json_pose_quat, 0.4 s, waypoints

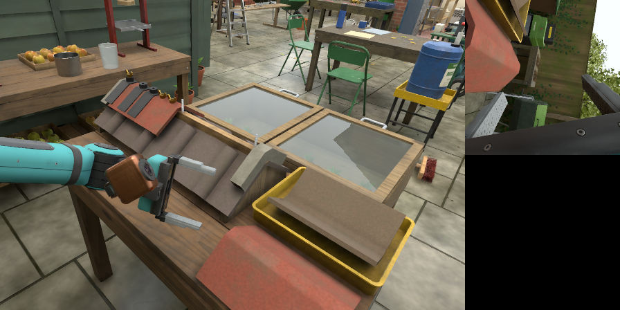R 555 -230 207, 42 -90 -13, 38 4 92, 110. Base. Camera 216 -544 618, 68 49 -55, 62 -78 6
{"arm": {"position": [0.555, -0.230, 0.207], "rotation": [0.661, 0.691, 0.293, 0.020], "gripper": 0.110}, "base": [0.000, 0.000, 0.000]}

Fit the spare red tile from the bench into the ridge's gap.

{"arm": {"position": [0.542, -0.211, 0.169], "rotation": [0.679, 0.721, -0.096, 0.100]}}
